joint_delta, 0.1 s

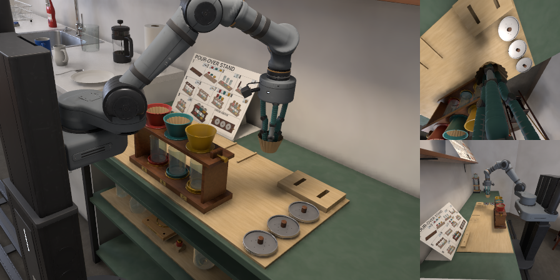R joints 76 -48 34 83 -21 74 -59, 465 -350 997, 1 0 -100, 18 -98 1, 24. Torso joints 771. Base. Camera -359 -934 1500, 62 63 -46, 73 -68 5

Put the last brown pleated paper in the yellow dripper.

R518457411578493522517501 B500500500
